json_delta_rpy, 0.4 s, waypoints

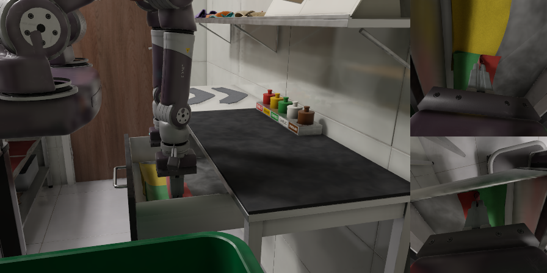R 319 -45 778, 1 1 -100, -100 1 -1, 3. L 319 165 780, 0 0 -100, 100 -1 0, 3. Base. Camera 207 -854 1208, 21 93 -31, 97 -22 0

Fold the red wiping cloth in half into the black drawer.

{"right": {"position": {"x": -20.7, "y": 0.7, "z": -19.9}, "rotation": {"roll": 0.1, "pitch": 0.0, "yaw": 0.1}, "grip": 0.01}, "left": {"position": {"x": -21.1, "y": 0.3, "z": -19.4}, "rotation": {"roll": -0.2, "pitch": -0.1, "yaw": 0.0}, "grip": 0.00}, "base": {"forward": 0.0, "left": 0.2, "turn_left": 0.0}}
